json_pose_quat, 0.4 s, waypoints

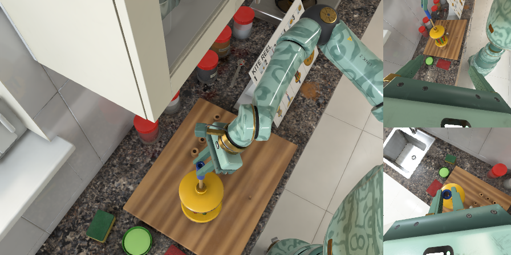R 500 -125 446, 53 21 -82, 37 -93 0, 21. L 403 261 511, 7 -74 -67, -88 27 -39, 110. Camera 441 228 1325, 10 -46 -88, -99 -14 -3
{"right": {"position": [0.500, -0.125, 0.446], "rotation": [0.058, -0.937, -0.180, -0.293], "gripper": 0.021}, "left": {"position": [0.403, 0.261, 0.511], "rotation": [0.182, 0.481, -0.776, 0.366], "gripper": 0.110}}

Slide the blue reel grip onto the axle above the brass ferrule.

{"right": {"position": [0.500, -0.125, 0.396], "gripper": 0.000}, "left": {"position": [0.403, 0.260, 0.510], "rotation": [0.179, 0.481, -0.778, 0.362]}}
